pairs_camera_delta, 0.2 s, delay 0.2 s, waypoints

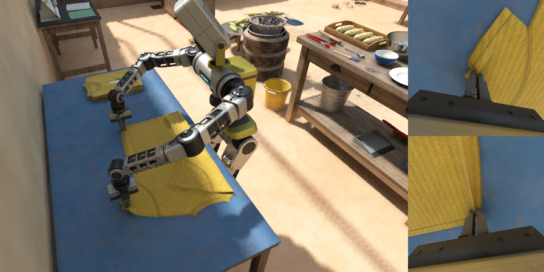R -445 -40 1554, 0 76 65, -90 28 -34, 5. L -323 282 1178, -2 77 64, 90 -27 34, 4. Base. Camera 1795, 0 -76 -65

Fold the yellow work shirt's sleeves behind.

R: position x=+1 y=-1 z=+0 rotation rx=-0.3 ry=-0.1 rz=+0.1 grip=+1 | L: position x=+2 y=-1 z=-1 rotation rx=+0.1 ry=+0.2 rz=-0.2 grip=+1
